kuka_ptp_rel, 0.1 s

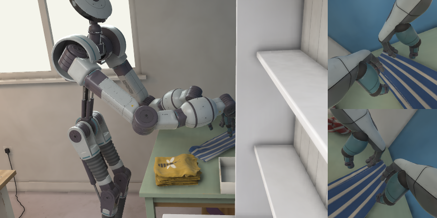R joints 62 14 -53 66 72 -60 -45, 784 85 871, 6 7 -100, 25 97 8, 50, tips 21 23 153, 30 93 155, 6 93 155. L joints 31 12 -27 103 -17 -96 56, 684 150 870, 5 7 -100, -82 -57 -8, 49, tips 22 -23 153, 30 -92 154, 6 -93 155. Torso joints 550. Base. Camera 907 -1690 1685, -26 90 -35, 96 26 -7

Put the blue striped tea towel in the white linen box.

R: PTP_REL {A1 0.19, A2 -0.38, A3 -0.21, A4 -0.96, A5 0.09, A6 -0.17, A7 -0.91}
R: GRIP(48.5)
R: SET_thumb({thumb_x -0.1, thumb_y 1.3, thumb_z 0.0})
R: SET_index({index_x 0.0, index_y -1.6, index_z 0.0})
R: SET_middle({middle_x 0.0, middle_y -1.1, middle_z 0.0})
L: PTP_REL {A1 0.45, A2 -0.28, A3 0.26, A4 -1.08, A5 0.85, A6 0.60, A7 -0.40}
L: GRIP(47.8)
L: SET_thumb({thumb_x -0.1, thumb_y -1.3, thumb_z 0.0})
L: SET_index({index_x 0.0, index_y 1.1, index_z 0.0})
L: SET_middle({middle_x 0.0, middle_y 2.0, middle_z 0.0})
